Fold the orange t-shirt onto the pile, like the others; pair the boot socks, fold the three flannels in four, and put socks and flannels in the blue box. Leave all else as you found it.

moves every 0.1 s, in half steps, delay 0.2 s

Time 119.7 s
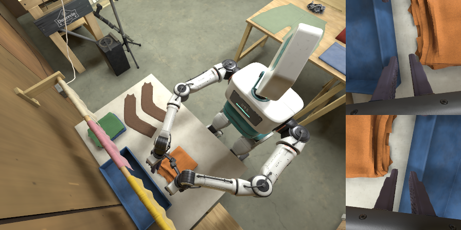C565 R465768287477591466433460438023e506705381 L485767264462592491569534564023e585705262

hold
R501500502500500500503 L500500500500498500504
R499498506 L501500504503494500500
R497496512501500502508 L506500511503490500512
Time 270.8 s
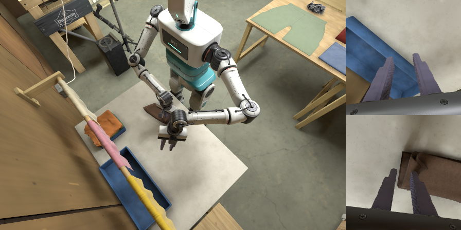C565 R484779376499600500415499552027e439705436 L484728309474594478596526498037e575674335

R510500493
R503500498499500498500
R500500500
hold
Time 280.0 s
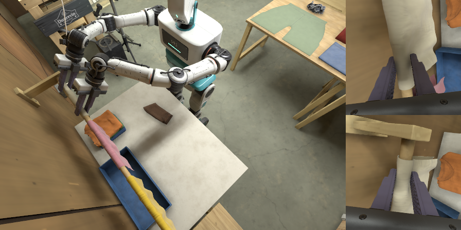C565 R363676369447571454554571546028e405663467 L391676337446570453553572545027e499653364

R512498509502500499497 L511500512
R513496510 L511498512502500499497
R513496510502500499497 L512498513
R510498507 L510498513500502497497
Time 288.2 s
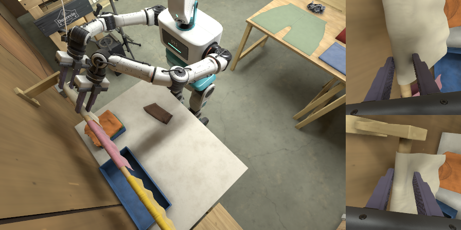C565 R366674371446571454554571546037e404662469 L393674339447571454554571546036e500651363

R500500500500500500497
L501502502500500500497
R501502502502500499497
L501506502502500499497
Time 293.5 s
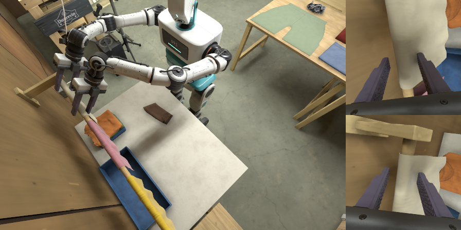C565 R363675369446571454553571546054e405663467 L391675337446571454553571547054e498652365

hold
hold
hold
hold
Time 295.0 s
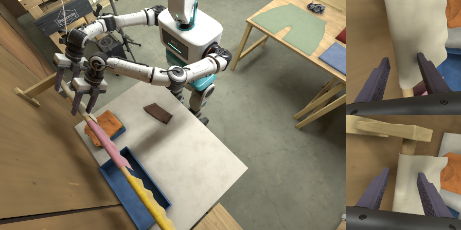C565 R363675369446571454553571546054e405663467 L391675337446571454553571547054e499652365

L509504508500500500497
L506508505500500500497
L503508500
L499506498500500500496
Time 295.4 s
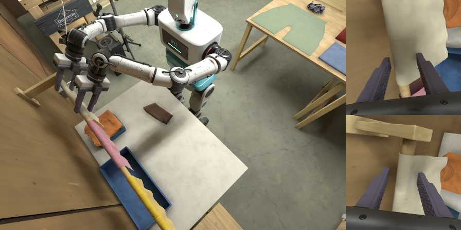C565 R363675369446571454553571546054e405663467 L394674340446571454553571546050e501652362

L495508496
L494512495
L494514495
L494514495
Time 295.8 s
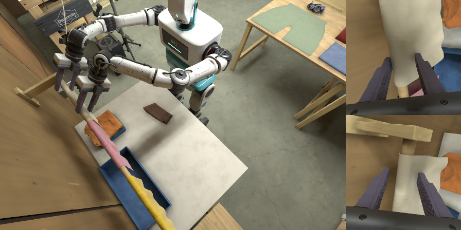C565 R363675369446571454553571546054e405663467 L394676339446570454553571546045e501652362

L494514495
L493512498
L496510498
L497508500
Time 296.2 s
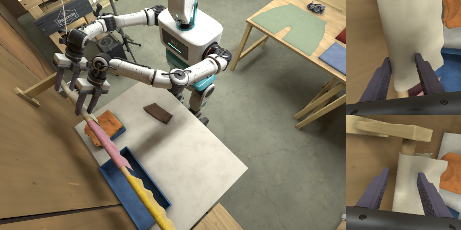C565 R363675369446571454553571546054e405663467 L392678338446570454553571546045e500654362

hold
hold
hold
hold
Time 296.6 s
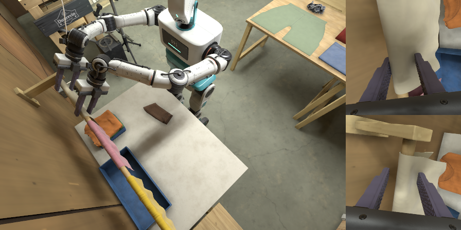C565 R363675369446571454553571546054e405663467 L392678337446570454553571546045e499654363

R499502498500500500497 L497498500500500497503
L495490496500500497505
L495484496
L499486498
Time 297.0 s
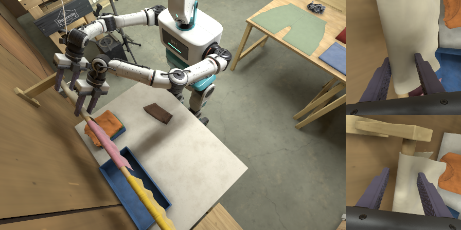C565 R363675369446571454553571546054e405663467 L391678337446571454553571546044e499654363

R500500500
hold
hold
hold
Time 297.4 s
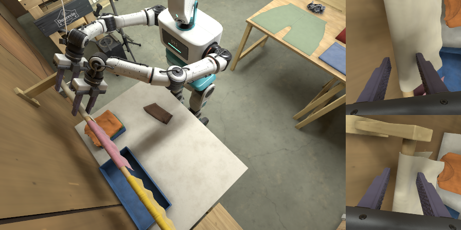C565 R363675369446571454553571546051e405663467 L391676337447571454554570546050e498653365

hold
hold
hold
hold
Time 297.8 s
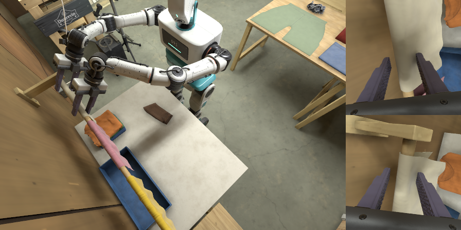C565 R363676369446571454553571546051e405663467 L391676337447571454554571546050e498653365

R500500500500500500495 L500500500500500500495
hold
hold
L500500500500500500495
hold
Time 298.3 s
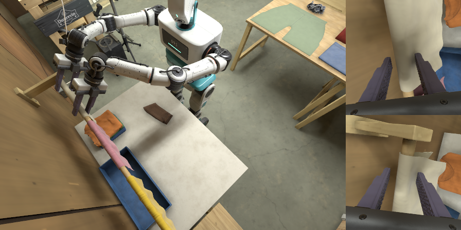C565 R363676369446571454553571546051e405663467 L391676337447571454554571546045e498653365

R500500500500500500495 L500500500500500500495
hold
R500500500500500500495
hold
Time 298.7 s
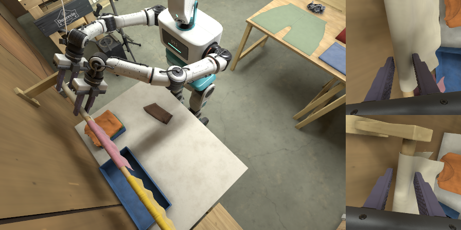C565 R363676369446571454553571546041e405663467 L391676337447571454554571546035e498653365

hold
R500500500500500500495 L500500500500500500495
hold
R500500500500500500495 L500500500500500500495
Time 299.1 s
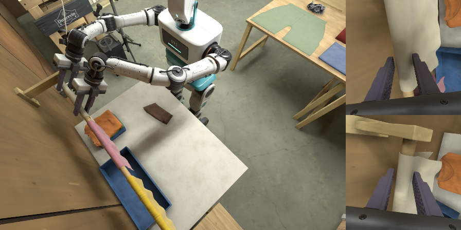C565 R363676369446571454553571546031e405663467 L391676337447571454554571546030e498653365

hold
R500500500500500500497 L500500500500500500497
hold
R499502498500500500495 L500500500500500500495
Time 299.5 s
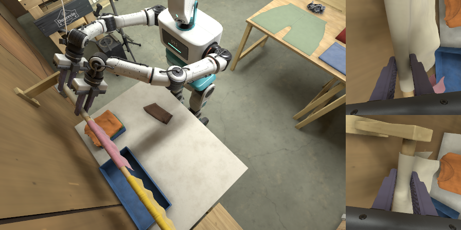C565 R363675369446571454553571546025e405663467 L391676337447571454554571546024e498653365

hold
R500502500500500500495
hold
hold
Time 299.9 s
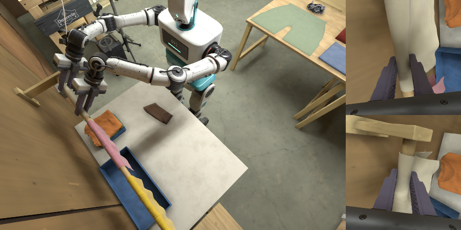C565 R363675369446571454553571546024e405663467 L391676337447571454554571546024e498653365

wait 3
R500500500 L501498502
R501498502 L502496503
R505494504 L504492505
R506492505 L506490505
R508490507 L508488507
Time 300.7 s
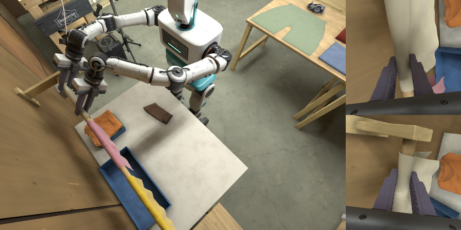C565 R363675369446571454553571546024e405663467 L391676337447571454554570546024e498653365

R510486507 L510486510
R512486509 L509486508498500501505
R510486507 L509486508
R510488507 L509486508e510488497
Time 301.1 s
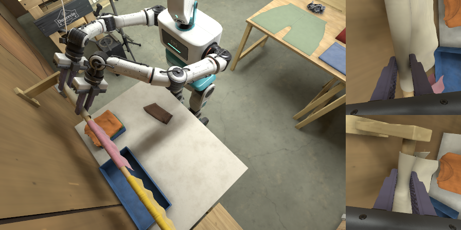C565 R364675370446571454554571546024e405662467 L392675337447571454554570546024e498652365

R512486509 L510486510
R512486509 L509488508
R510488507 L506488508
R510488507 L509488508
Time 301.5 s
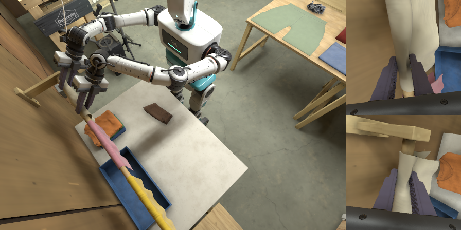C565 R364674370446571454553571546024e405662468 L392674338447571453554571546024e500650364

R510486507 L509486508
R510486507 L509486508
R509488506 L506490508
L505492506
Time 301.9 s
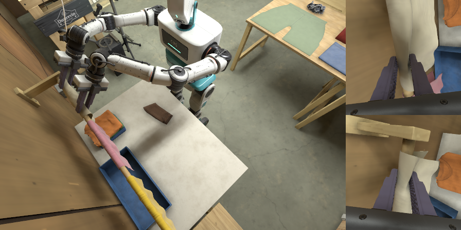C565 R365673371446571454554571546024e405662468 L393673339447571454554571546024e500650364

R509490506 L505490506
hold
hold
R508490504 L505490506
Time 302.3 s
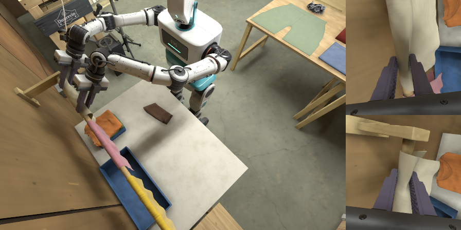C565 R365673371446571454554571546024e405661468 L393673339447571454554571546024e500650364

hold
hold
R507492502500500500505 L502494503501502502505
R503498500500500500505 L499500498500500500505
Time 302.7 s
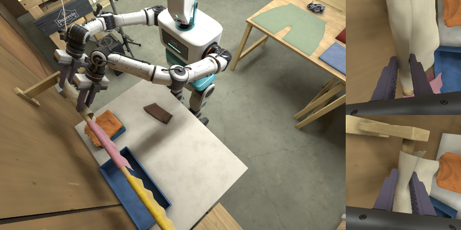C565 R365672371446571454553571546024e405661468 L394672339447571454554570546023e500650364

R499502498500500500505 L499506496500500500505
R499502498500500500505 L499502498500500500505
R496504498500500500505 L498504497500500500505
R496504498500500500505 L496504495500500500505
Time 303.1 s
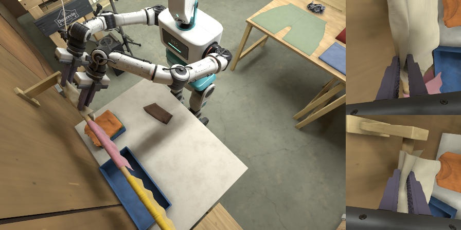C565 R367671372446570454553571546014e405661468 L394671340446571454554571546013e501649364

R495506496499500498505 L496506495500500500505
hold
R495506496502500499505 L494506492500500500505
hold
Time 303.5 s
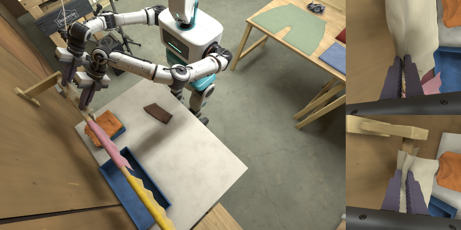C565 R367670372446570453553571546010e405661468 L395671340446571454554571546007e501649364

L494506492500498500505
L494506492498498501500
L493504490498500501505
L493504490
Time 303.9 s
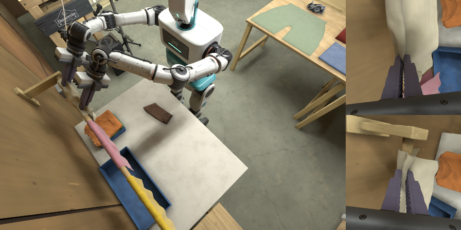C565 R367670372446571454553571546010e405661468 L395671341447571454554570546004e501649364

hold
hold
hold
hold
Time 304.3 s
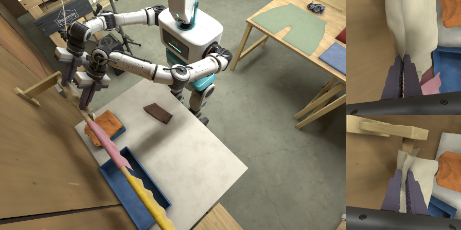C565 R367670372446571454553571546010e405661468 L395671341446571455554570546004e501649363

hold
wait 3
R495506496500500500490 L493504490498498501490
L494504492
R495504496
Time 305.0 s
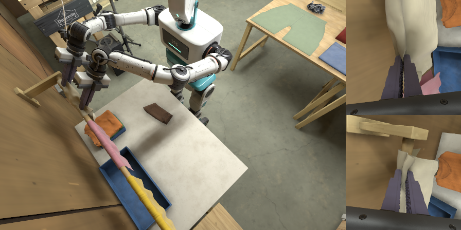C565 R367670372446571454553571546010e405661468 L395671341446571455554570546004e501649363

R496504498 L494502492
R495504496
R496502498 L496504495
L498504494
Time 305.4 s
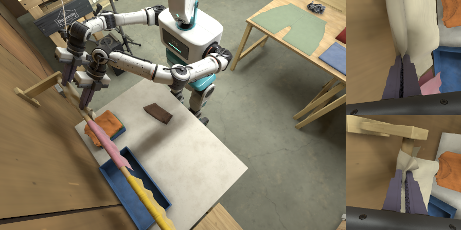C565 R367670372446571454553571546008e405661468 L395670341446571454554571546002e501649364

hold
hold
L498504497
hold
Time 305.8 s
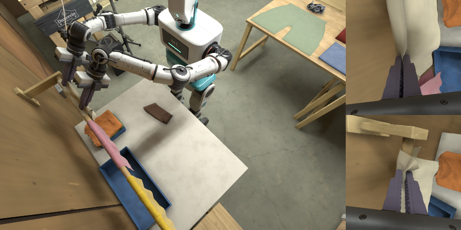C565 R367670372447571454553571546007e405660468 L395670341446571454554571546002e501649363

hold
hold
hold
hold
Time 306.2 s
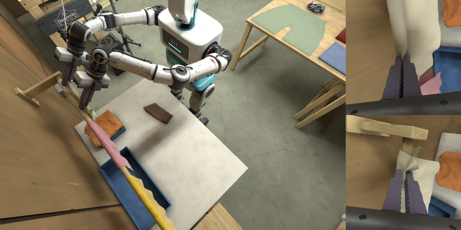C565 R367670372447571454553571546007e405660468 L395670341446571454554571546002e501649363

R498496501 L499498498
R501490504 L503490500
R506478508 L508478507
R514466512 L514468512
R519462516 L519464516
